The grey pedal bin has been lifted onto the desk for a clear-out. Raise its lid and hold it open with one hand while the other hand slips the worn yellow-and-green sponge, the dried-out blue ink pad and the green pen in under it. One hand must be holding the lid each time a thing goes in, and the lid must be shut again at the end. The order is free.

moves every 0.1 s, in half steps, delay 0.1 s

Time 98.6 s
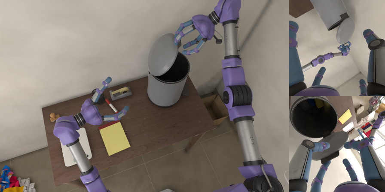C563 R551719434430568480439428469070t500455679i545500679m500544678r455500679 L468739365581508558442525577171t500616677i640500661m500425679r360500661

R555576510486518517500
R548576507489516513500
R542574506493514511500
R536568506495512510500
R528558503495510508500t500501499
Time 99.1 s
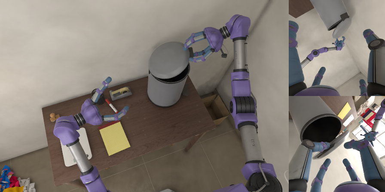C563 R563738436419557485445418485070t500455679i545500679m500544678r455500679 L468739365581508558442525577171t500616677i640500661m500425679r360500661

R520550502495508506500
R514542501498506504500t500502499
R510534501498506504500t500502499
R506520501
Rt500502500
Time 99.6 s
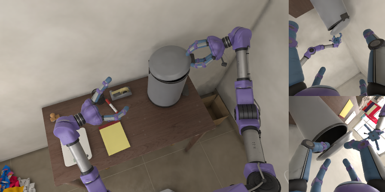C563 R568750437416553489448415491069t500456678i545500679m500544678r455500679 L468739365581508558442525577171t500616677i640500661m500425679r360500661

Rt500501501
hold
Rt500500501
R500506500
R502514500500502500500t500500499
R504520502500504502500
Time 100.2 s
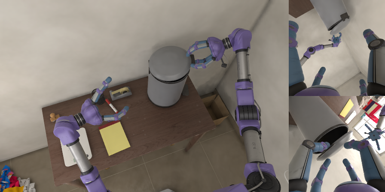C563 R568751437416553489448415491070t500455680i545500679m500544678r455500679 L468739365581508558442525577171t500616677i640500661m500425679r360500661

R504520502t500501497
R502516500500502502500t500502498
R502514500
R502512500500502502500t500502500
R502512500t500502501
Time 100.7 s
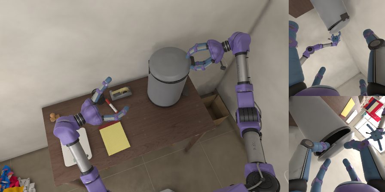C563 R568756437415552491449414493069t500455678i545500679m500544678r455500679 L468739365581508558442525577171t500616677i640500661m500425679r360500661

R500510500500502502500t500502502
R500510502500502502500t500501503
R500510502500502502500t500500502
R500510502500502502500
R498510502500504502500t500499498
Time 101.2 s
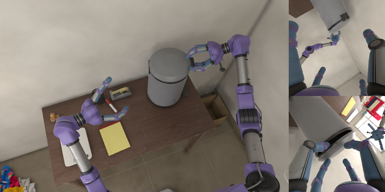C563 R568758438414550492450414494070t500455681i545500679m500544678r455500679 L468739365581508558442525577171t500616677i640500661m500425679r360500661

R498510502t500499496
R500510500502502502500t500497497
R500508500t500499496
R502508500t500502498
R500506500t500505500
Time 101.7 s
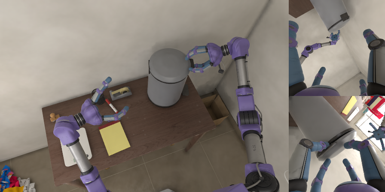C563 R568761438413549494451413494073t500452677i545500679m500544678r455500679 L468739365581508558442525577171t500616677i640500661m500425679r360500661

R502508500498502500500t500506503
R502508498t500506503
R502508498t500506503
R500506498t500503502
R500506498t500499500
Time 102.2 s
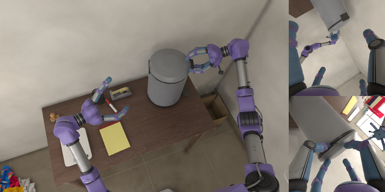C563 R569763438413549495451413495066t500459681i545500679m500544678r455500679 L468739365581508558442525577171t500616677i640500661m500425679r360500661

R500506498t500495498
R502508498498502498500t500494497r501499499
R504510496t500496498r501498499
R507514495t500500499r502495499
R511514493498500498500t500502500r502494500
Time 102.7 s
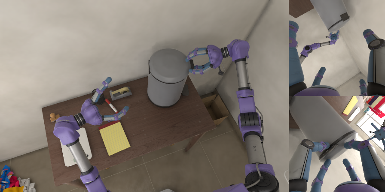C563 R569764437413549496451413496071t500453678i545500679m500544678r455502678 L468739365581508558442525577171t500616677i640500661m500425679r360500661

R515514489r502492501
R521512486496500498500r501492502
R528508481r500492502
R532502477496500500500r500495501
R539496470496500498500r501496499
